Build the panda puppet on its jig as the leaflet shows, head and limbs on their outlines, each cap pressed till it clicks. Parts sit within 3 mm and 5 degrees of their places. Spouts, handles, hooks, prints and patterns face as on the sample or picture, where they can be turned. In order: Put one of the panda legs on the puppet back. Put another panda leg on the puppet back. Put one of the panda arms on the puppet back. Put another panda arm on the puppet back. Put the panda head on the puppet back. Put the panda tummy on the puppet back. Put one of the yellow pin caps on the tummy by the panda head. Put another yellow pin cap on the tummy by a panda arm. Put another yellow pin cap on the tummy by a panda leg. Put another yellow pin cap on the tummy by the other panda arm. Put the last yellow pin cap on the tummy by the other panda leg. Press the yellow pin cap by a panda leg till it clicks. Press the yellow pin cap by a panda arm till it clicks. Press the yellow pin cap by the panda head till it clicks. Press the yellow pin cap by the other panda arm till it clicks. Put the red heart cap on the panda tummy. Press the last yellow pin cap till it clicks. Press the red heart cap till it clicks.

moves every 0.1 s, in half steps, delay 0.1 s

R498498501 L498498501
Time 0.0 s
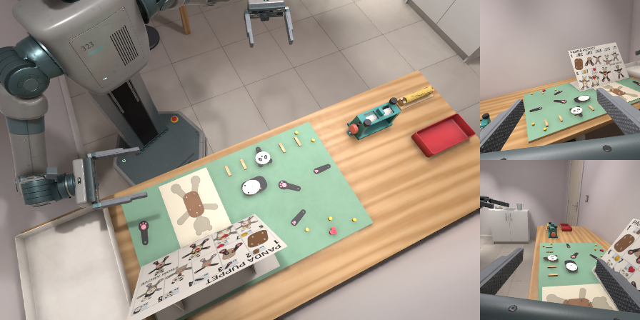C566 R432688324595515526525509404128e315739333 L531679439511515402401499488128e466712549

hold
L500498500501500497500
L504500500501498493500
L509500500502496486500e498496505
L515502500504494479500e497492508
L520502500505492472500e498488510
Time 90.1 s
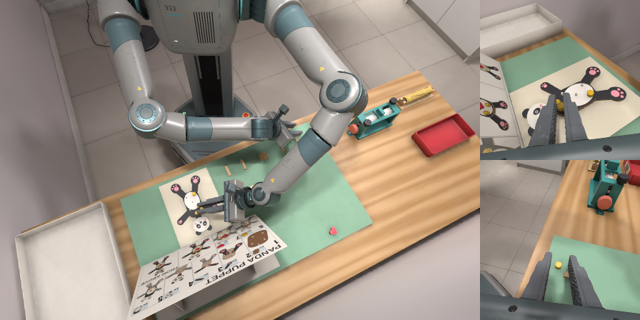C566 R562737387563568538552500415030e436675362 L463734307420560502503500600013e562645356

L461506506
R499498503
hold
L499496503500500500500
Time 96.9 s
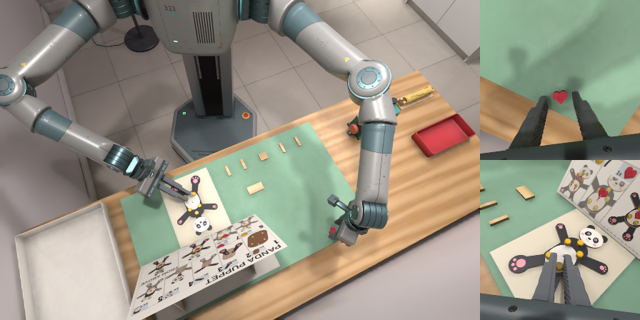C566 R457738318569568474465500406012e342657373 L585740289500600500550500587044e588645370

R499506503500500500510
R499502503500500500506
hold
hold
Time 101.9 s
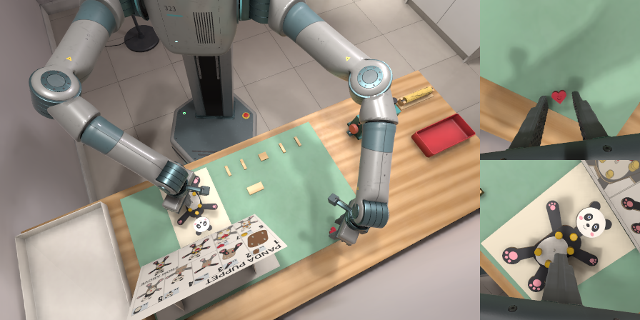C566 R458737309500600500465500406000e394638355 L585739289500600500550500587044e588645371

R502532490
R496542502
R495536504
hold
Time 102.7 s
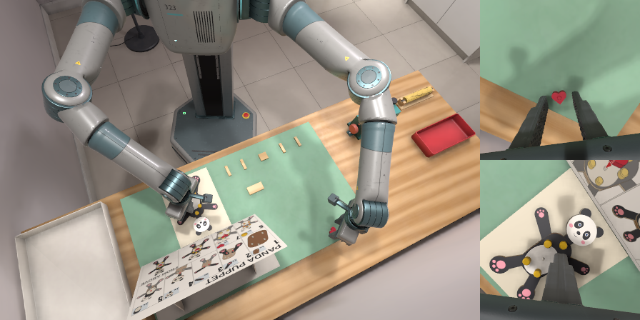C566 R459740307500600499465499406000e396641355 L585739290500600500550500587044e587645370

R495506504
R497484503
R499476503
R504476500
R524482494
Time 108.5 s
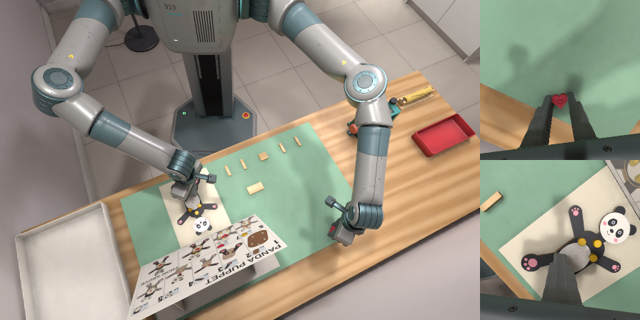C566 R461740322500600499465499406000e393635355 L585745289500600500550500587026e586649369

hold
hold
hold
hold
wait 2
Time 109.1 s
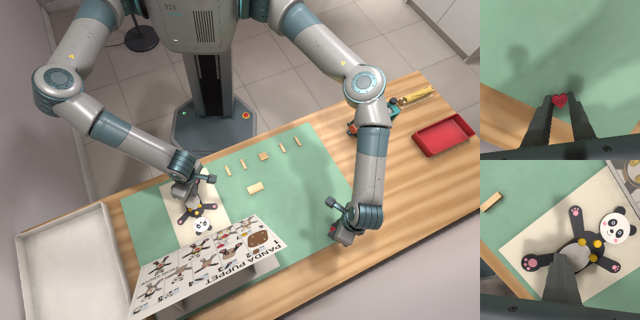C566 R462740322500600499465499406000e393635355 L585745289500600500550500587026e586649369

hold
R497496503 L498480501
R497464503501500497500 L496462502
R492448512499500492500 L487450506500492500500
R486442523493500484540 L474450516500482500500
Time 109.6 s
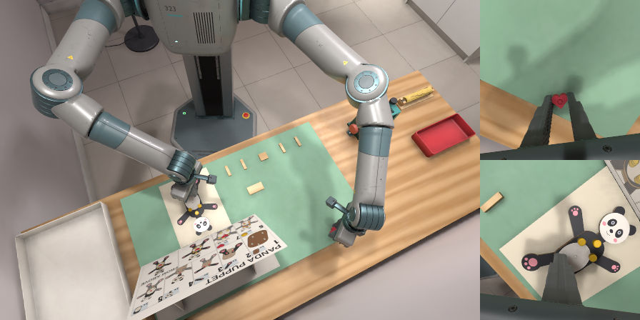C566 R462737322501600500465500406000e391632356 L585741288500600500549499587026e587646370

R475458542489500474540 L457458526500470500500
R470472550487500464540 L442470528500460500500e508484509
R468480556487500460540 L435478526500454500500
R466484557486500458500 L431482528500452500500
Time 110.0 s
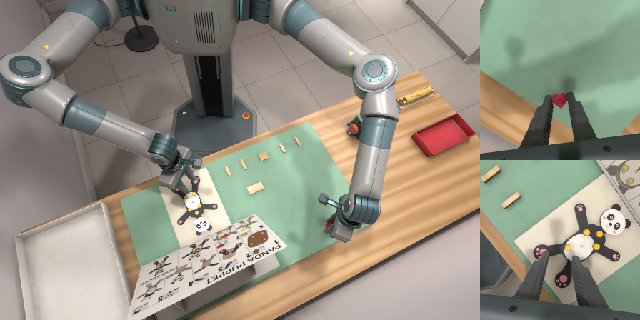C566 R457731329518598492465499406069e372628361 L577735292501600500530500595026e590641373

R467486558486500458500e371516550 L431482528500452500500
R467488560486500458500 L430482531500452500500
R467490560486500458500 L430482529500452500500
R466494561486500458500 L428482530500452500500
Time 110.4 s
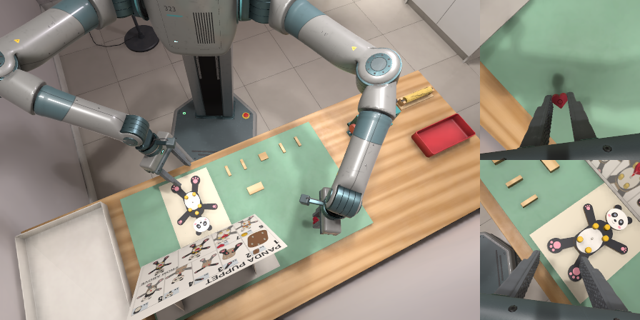C566 R452729339541590484464499407071e350631370 L565733297501600500502500600026e590636374

R466496561486500458500 L426486530501452502500e490490493
R466498561486500458500 L425486529501452502500e490498491
R468500558487500460500 L425488529500452500500
R471502552487500464500 L423488527500452500500
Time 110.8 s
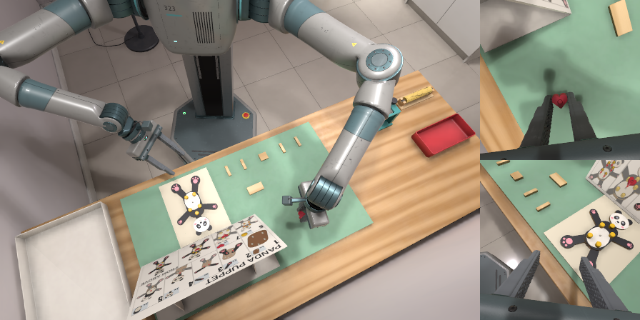C566 R446728348561575476464500407071e328646385 L553731301501600500474500597026e589634373

R476502541490500472500 L423490527500454500500
R483502531493498479500 L420492526501454502500
R491502519 L420494526501452502500
R498502510498500495500 L419496525501452502500
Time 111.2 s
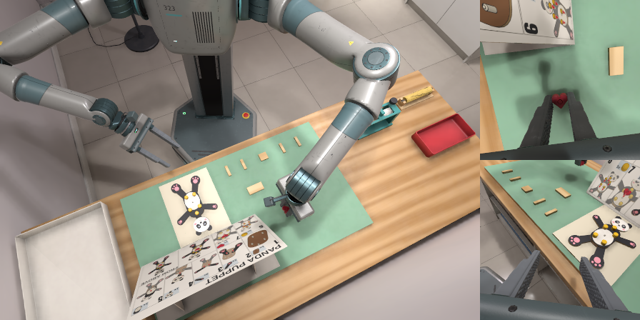C566 R442729354571565473465500406071e319655396 L539729306501600500449500586026e585632371

R500500504 L419498525500452500500
L418498523500452500500e453484473
L415500524500452500500
L413500521500452500500
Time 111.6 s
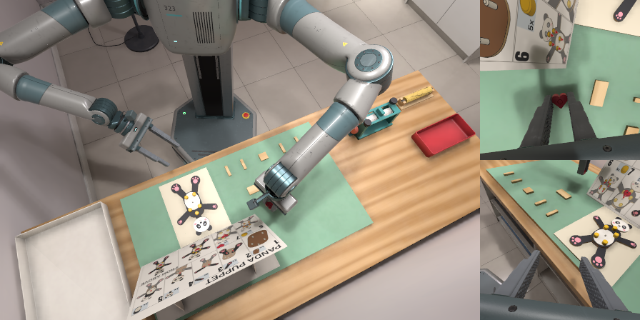C566 R442729354572564472464500407071e318656397 L525729309501600501427500568026e579629367

L413502521500452500500
L412504519501452502500
L411506517501452502500
L411508515501452502500e432494469
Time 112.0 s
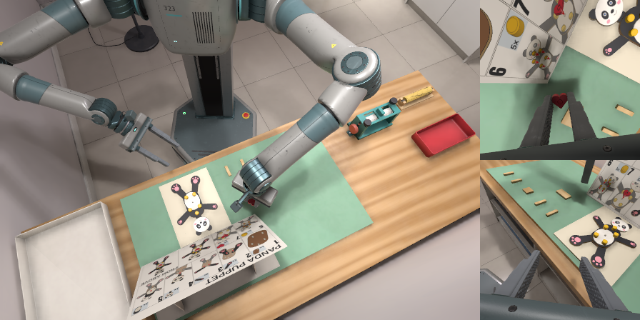C566 R442729354572564472464500407071e318656397 L510730312500600501411500545026e569627362

L410508513500452500500e425496468
L409510512500452500500e424496470
L409510512498452501500
L408512510498452501500
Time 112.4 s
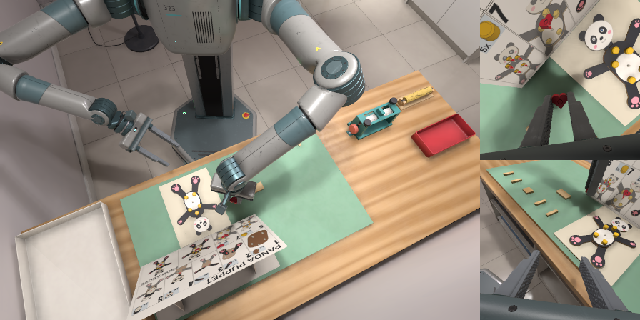C566 R442729354572564472464500407071e318656397 L494732314500600501402500518026e557626357

L407514508498452501500
L407514506500454500500
L405516502498454501500
L407516502498454501500
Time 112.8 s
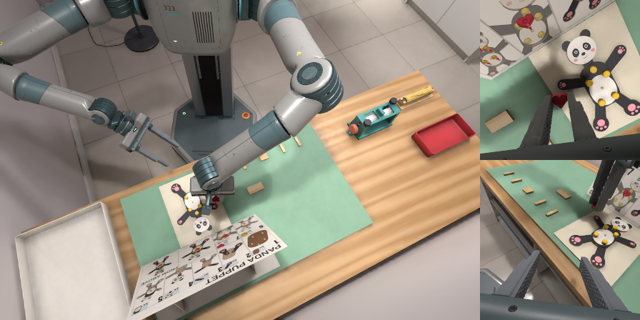C566 R442729354572564472464500407071e318656397 L478734315500600501401500490026e543627353

L412516499498454501500
L421514500498458501500
L436512500500466500500
L454508499500476500500
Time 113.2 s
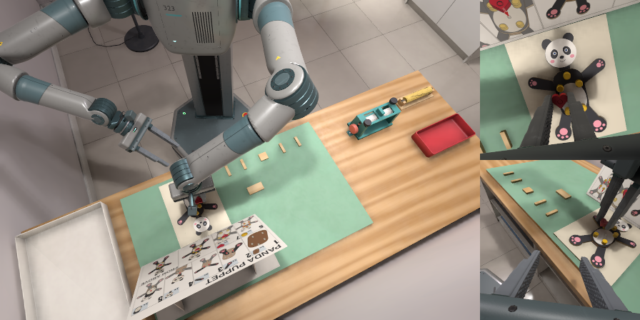C566 R442729354572564472464500407071e318656397 L464737315500600500406500465026e530629351

L474504501
L489500500498494501500
hold
hold
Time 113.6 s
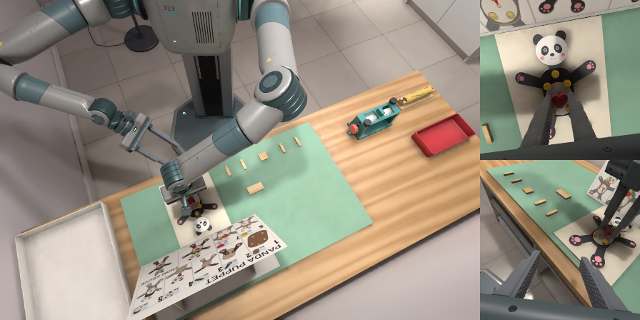C566 R442729354572564472464500407071e318656397 L460738314500600500408500460026e526630351

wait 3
R503498501 L503500503
R505498502 L505500502
hold
R505500502 L504500500
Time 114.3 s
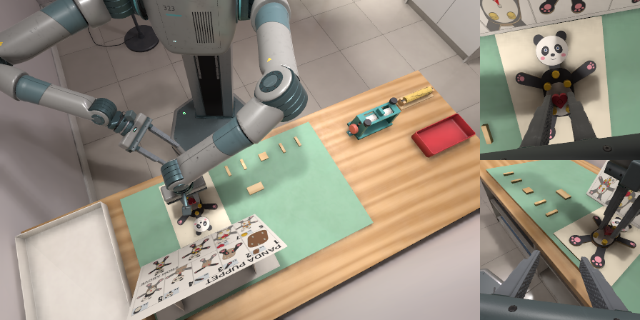C566 R442729354572564472464500407071e318656397 L461738314500600500408500460026e527630351

hold
hold
hold
L502502504
L502508504
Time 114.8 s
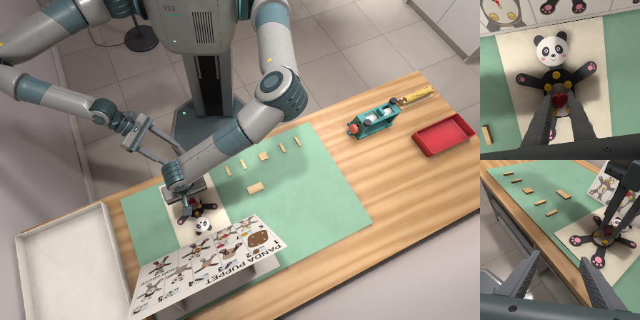C566 R442729354572564472464500407071e318656396 L461738314500600500408500460026e527630351

L502514504
L503516501
L503512501
L503506501500500500510
